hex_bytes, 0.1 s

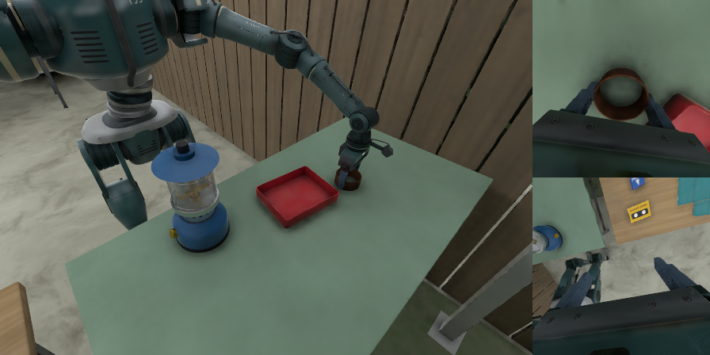R -552 116 229, 0 100 0, -76 0 -66, 110. L 268 547 644, 0 100 1, -65 0 -76, 80. Base. Camera 570, 0 65 76, 100 0 0

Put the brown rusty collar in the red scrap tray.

80080080080080080000080181A78F800800800583800800800
